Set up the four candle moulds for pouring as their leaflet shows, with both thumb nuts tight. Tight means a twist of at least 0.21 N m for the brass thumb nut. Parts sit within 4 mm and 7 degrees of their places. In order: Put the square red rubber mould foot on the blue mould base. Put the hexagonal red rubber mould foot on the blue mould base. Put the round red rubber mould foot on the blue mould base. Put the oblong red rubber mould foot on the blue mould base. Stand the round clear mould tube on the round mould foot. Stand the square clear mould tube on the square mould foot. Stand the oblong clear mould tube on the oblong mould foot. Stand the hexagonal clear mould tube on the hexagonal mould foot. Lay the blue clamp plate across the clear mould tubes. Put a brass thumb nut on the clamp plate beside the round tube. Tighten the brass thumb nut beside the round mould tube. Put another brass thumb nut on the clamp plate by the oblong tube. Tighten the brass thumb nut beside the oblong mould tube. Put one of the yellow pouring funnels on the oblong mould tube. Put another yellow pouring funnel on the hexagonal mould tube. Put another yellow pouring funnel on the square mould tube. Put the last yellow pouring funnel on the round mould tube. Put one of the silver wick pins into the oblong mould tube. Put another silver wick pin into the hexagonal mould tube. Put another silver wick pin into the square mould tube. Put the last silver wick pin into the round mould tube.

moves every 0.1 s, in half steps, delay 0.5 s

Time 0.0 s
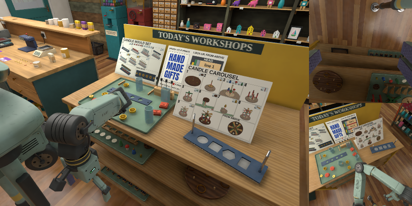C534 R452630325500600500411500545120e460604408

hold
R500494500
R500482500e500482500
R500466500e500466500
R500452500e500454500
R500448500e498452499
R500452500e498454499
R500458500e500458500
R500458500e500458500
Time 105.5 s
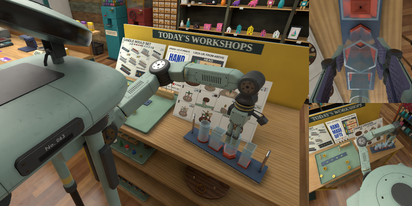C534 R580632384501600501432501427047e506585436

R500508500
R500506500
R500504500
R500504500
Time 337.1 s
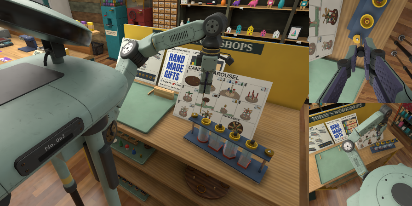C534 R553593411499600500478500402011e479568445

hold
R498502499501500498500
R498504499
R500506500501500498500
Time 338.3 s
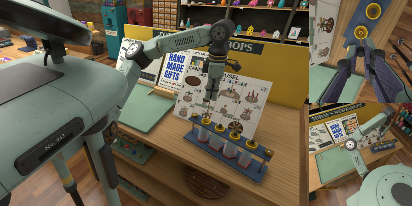C534 R556596407501600500478501402011e481569445

R499562502
R500562500
R500558500
R500548500
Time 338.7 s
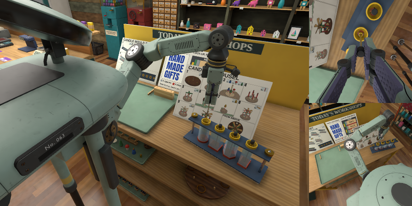C534 R556603407501600500478501402011e480572447

R500538500
R500528500
R500520500
R500514500
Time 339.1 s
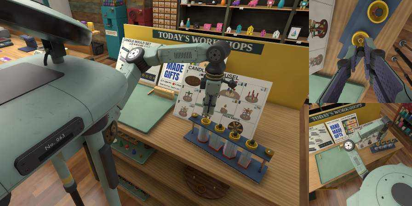C534 R556616407501600501478501402011e479577450

R500512500
R500510500
R500506500
hold
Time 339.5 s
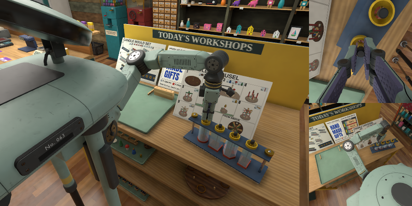C534 R556623407501600500478501402011e479580452

hold
R500500500500500500517
hold
hold
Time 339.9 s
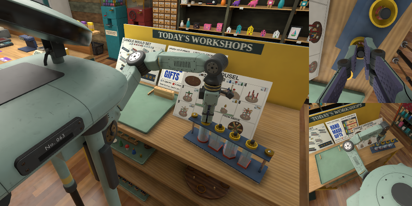C534 R556625407501600500478501402011e479581452

hold
hold
hold
hold
hold
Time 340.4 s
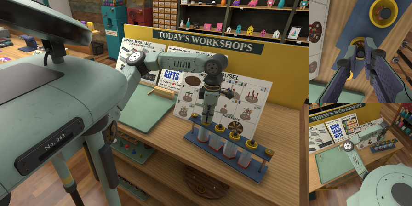C534 R556625407501600500478501402018e479581452

R500484500499500502540
R498464499499500502540
R497442498499500502540
R490430497500500500540
R462436490500500500540
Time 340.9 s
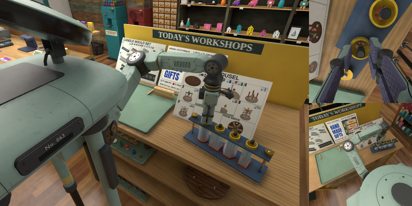C534 R556625407501600500478500402028e479581452

R430452482502500501540
R416468478502500501540
R419478478500500500540
R430486482499500502540
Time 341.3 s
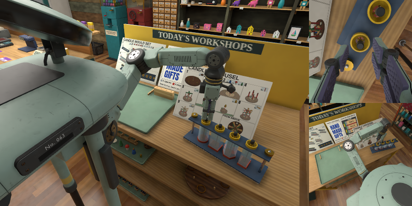C534 R555614407500600500478500402048e479576450

R442488486499500502536e467502509
R458492488
R474496493
R486498497
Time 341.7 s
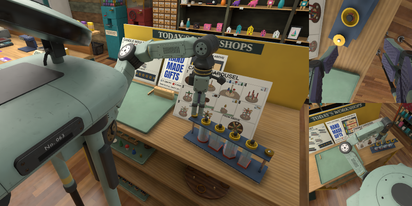C534 R539606402501600501478501402084e468571452

hold
hold
hold
hold
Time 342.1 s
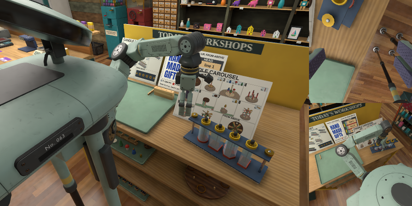C534 R530604400501600500478501402119e462571453

hold
hold
hold
hold
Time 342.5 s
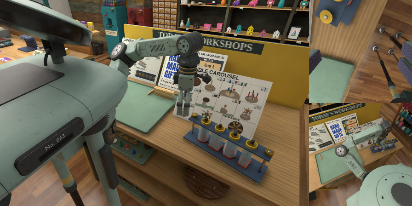C534 R529604400500600500478500402120e462571453

hold
hold
hold
hold
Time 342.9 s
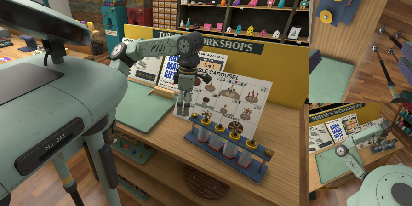C534 R529604400500600500478500402120e462571453

hold
hold
hold
hold
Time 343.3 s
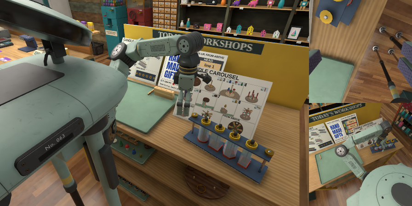C534 R529604400500600500478500402120e462571453

done
